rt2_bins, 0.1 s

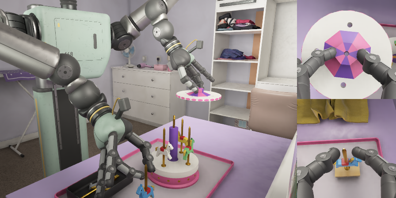R 651 -150 125, 81 10 -58, 13 -99 2, 16, tips 0 -18 144, 23 101 131, 0 15 146, -23 101 131. L 548 203 243, 56 14 -81, 17 -98 -5, 26, tips 0 23 144, 23 -88 140, 0 -21 146, -23 -77 145. Camera 950 -429 373, -69 68 -23, 70 71 0

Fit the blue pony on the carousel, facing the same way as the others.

0 128 128 127 128 128 128 216 128 128 127 128 129 128 128 128 128 128 128 128 128 128 128 128 128 128 232 128 128 128 128 128 128 128 128 128 128 128 128
